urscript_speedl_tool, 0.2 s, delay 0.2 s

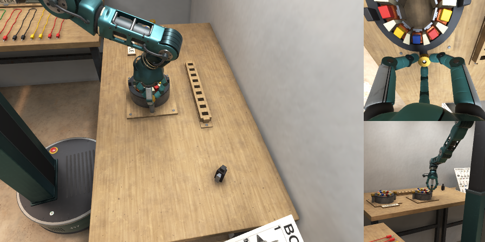R -80 577 559, 0 100 0, 88 0 -47, 26, tips 0 -22 151, 18 11 151, -18 10 152. Base. Camera 665, 4 78 62, 100 -5 0

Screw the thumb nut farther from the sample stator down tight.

speedl(in_tool([0.001, -0.002, 0.002, 0.01, 0.02, -2.07]), a=5)
rq_move(213)
set_thumb([0.000, 0.000, 0.000])
set_index([0.000, 0.000, 0.000])
set_middle([0.000, 0.000, 0.000])
set_base([0.000, 0.000, 0.00])
